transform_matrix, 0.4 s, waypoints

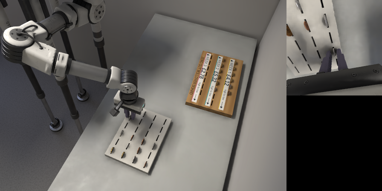R 557 -208 36, 0 1 -100, -99 -12 0, 16. Base. Camera 897 -682 978, -30 51 -81, 86 51 0
matrix: 0.120 -0.993 -0.003 0.557 -0.993 -0.120 0.007 -0.208 -0.008 0.002 -1.000 0.036; gripper: 0.016
base: 0.000 0.000 0.000

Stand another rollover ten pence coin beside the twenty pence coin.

matrix: 0.112 -0.994 -0.002 0.557 -0.994 -0.112 0.007 -0.208 -0.007 0.002 -1.000 0.036; gripper: 0.000
